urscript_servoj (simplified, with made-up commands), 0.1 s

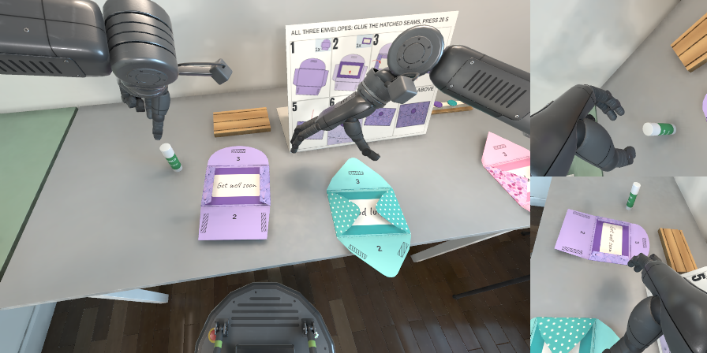R joints 95 49 -82 102 111 -76 -13, 436 -146 112, -35 -10 -93, 30 93 -21, 96, tips 15 -36 106, 21 130 107, 4 131 108, -12 131 105, -31 125 83. L joints 132 38 -117 117 76 -94 87, 481 224 171, -15 32 -94, -94 -35 3, 49, tips 15 -15 124, 24 -79 125, 6 -79 125, -10 -40 66, -21 -39 60. Torso joints 186. Base. Head 0 49. Camera 148 -1 494, 53 0 -85, 0 -100 0
right: servoj([1.6569, 0.8522, -1.4259, 1.7753, 1.9343, -1.3323, -0.2318])
right: rq_move(0)
right: set_thumb([0.015, -0.036, 0.106])
right: set_index([0.021, 0.130, 0.107])
right: set_middle([0.004, 0.131, 0.108])
right: set_ring([-0.012, 0.131, 0.105])
right: set_little([-0.031, 0.125, 0.083])
left: servoj([2.3004, 0.6555, -2.0354, 2.0364, 1.3193, -1.6452, 1.5228])
left: rq_move(126)
left: set_thumb([0.015, -0.015, 0.124])
left: set_index([0.024, -0.079, 0.125])
left: set_middle([0.006, -0.079, 0.125])
left: set_ring([-0.010, -0.040, 0.066])
left: set_little([-0.021, -0.039, 0.060])
set_torso([0.186])
set_base([0.000, 0.000, 0.0000])
set_head([-0.0014, 0.8507])

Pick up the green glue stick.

right: servoj([1.6300, 0.8741, -1.4097, 1.7289, 1.9986, -1.3073, -0.1640])
right: set_index([0.021, 0.129, 0.107])
left: servoj([2.3191, 0.7774, -2.0293, 2.1250, 1.2819, -1.5538, 1.5657])
left: rq_move(141)
left: set_thumb([0.015, -0.018, 0.124])
left: set_index([0.024, -0.076, 0.125])
left: set_middle([0.006, -0.075, 0.125])
left: set_ring([-0.010, -0.040, 0.065])
left: set_little([-0.022, -0.039, 0.059])
set_torso([0.187])
